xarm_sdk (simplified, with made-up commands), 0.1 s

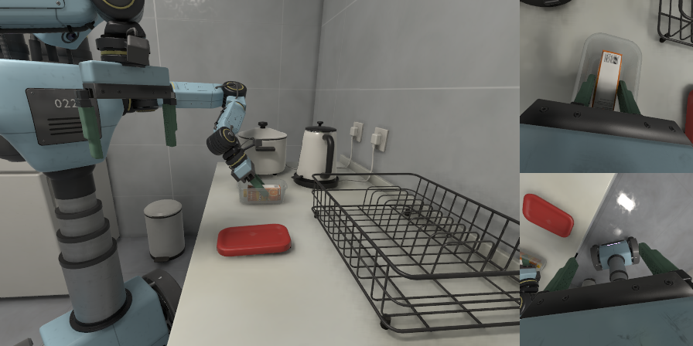R 477 1 258, 0 0 -100, 0 -100 0, 110. L 420 410 39, 46 44 -77, 69 -72 0, 40. Camera 887 -176 345, -60 73 -31, 77 64 2
right.set_servo_cartesian([476.5, 1.0, 258.0, 180.0, 0.1, 0.0])
right.set_gripper_position(850)
left.set_servo_cartesian([420.1, 409.6, 38.9, 179.7, -39.7, 43.9])
left.set_gripper_position(311)

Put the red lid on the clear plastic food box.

right.set_servo_cartesian([476.2, 0.9, 258.2, 180.0, 0.0, 0.0])
left.set_servo_cartesian([421.0, 408.4, 79.1, 179.7, -38.6, 44.5])
